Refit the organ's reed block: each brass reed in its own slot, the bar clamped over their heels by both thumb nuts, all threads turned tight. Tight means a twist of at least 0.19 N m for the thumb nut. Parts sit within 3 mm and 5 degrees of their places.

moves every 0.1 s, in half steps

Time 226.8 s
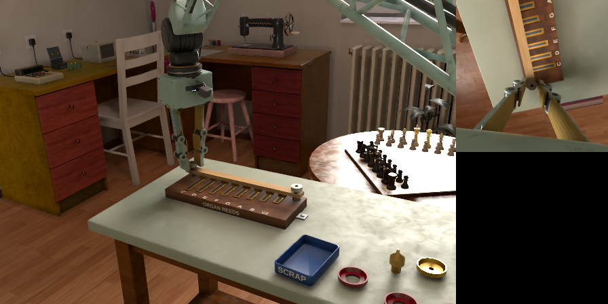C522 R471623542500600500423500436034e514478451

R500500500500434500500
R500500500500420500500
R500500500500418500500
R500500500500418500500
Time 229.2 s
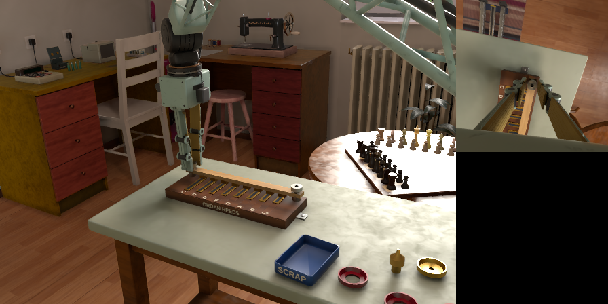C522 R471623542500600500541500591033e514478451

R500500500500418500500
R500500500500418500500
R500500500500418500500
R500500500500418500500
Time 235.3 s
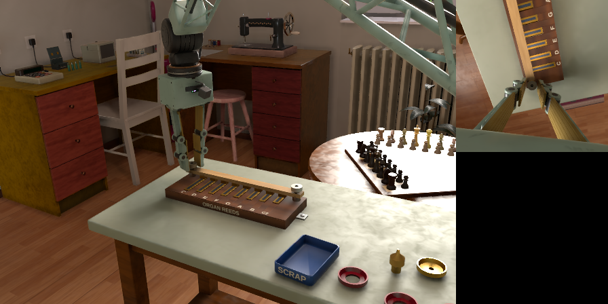C522 R471623542500600500420500440033e514477451

R500500500498440500500
R500502500500420500500
R500500500500416500500
R500498500500416500500
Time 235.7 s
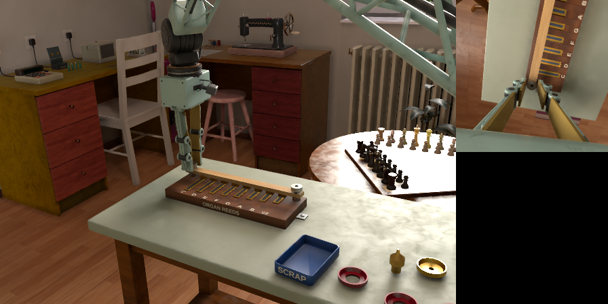C522 R471623542500600500460500408033e514478451

R500500500500416500500
R500500500500416500500
R500500500500416500500
R500500500500418500500
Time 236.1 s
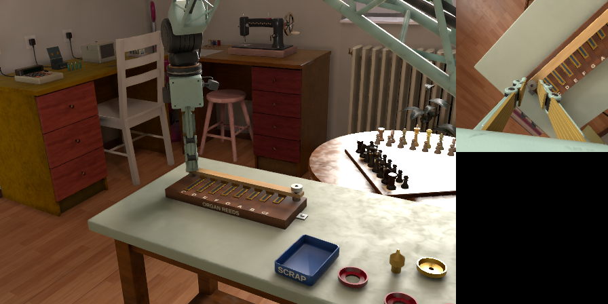C522 R471624542500600500520500402033e514478451

R500498500500418500500
R500500500500416500500
R500502500500416500500
R500500500500416500500
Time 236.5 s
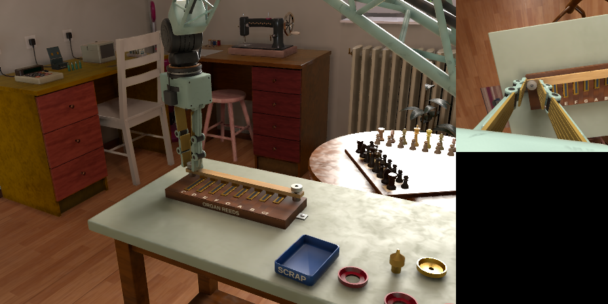C522 R471624542500600500573500431033e514478451

R500500500500418500500
R500500500498418500500
R500500500498416500500
R500500500500416500500
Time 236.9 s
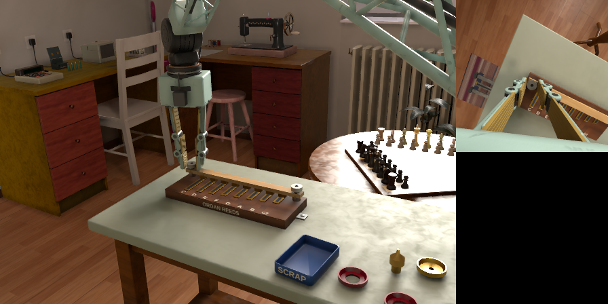C522 R471623542500600500599500486033e514478451

R500500500500416500500
R500500500500418500500
R500500500500418500500
R500500500500416500500
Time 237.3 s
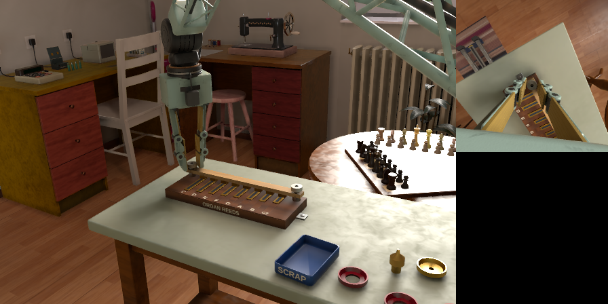C522 R471624542500600500589500545033e514478451

R500500500500416500500
R500502500500418500500
R500500500500418500500
R500498500500416500500
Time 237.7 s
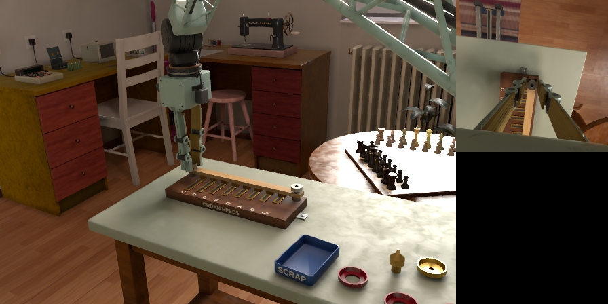C522 R471624542500600500547500588033e514478451

R500500500500416500500
R500500500500416500500
R500500500500418500500
R500500500500418500500
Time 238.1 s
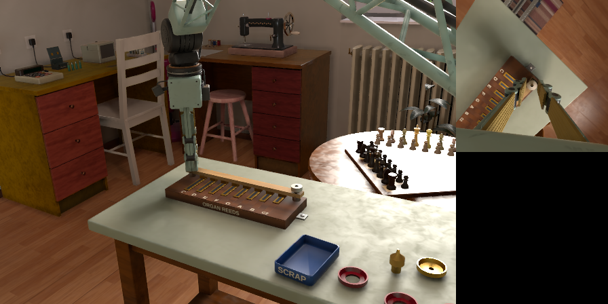C522 R471624542500600500495500600033e514478451

R500500500500416500500
R500500500500422500483
R500500500500450500500
hold
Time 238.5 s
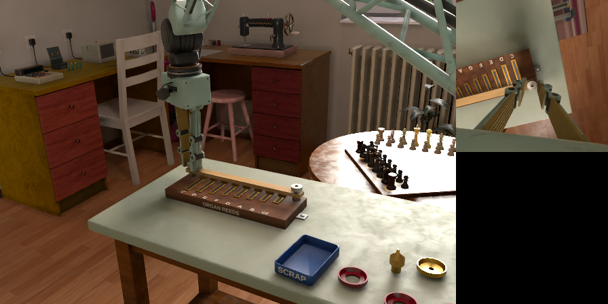C522 R471624542500600500442500582033e514478451

hold
hold
hold
R500500500500506500500
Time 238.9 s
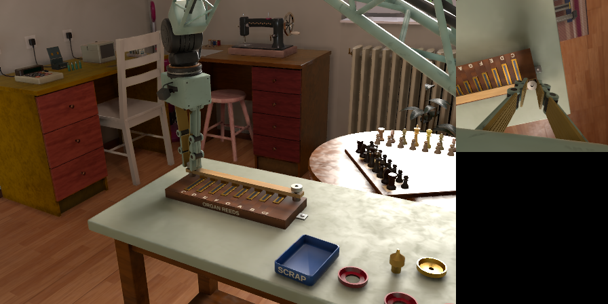C522 R471623542500600500440500580025e514478451

R500500500500534500500
R500500500500564500500
R500500500500580500500
R500500500500582500500
